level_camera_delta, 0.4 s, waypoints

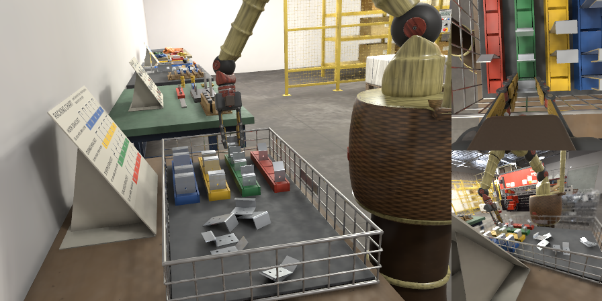R -2 406 1318, 5 95 -29, -99 0 -16, 39. Base. Camera 500, -2 31 95, 100 6 0

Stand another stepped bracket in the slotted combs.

R500519500500500501461 B500500500
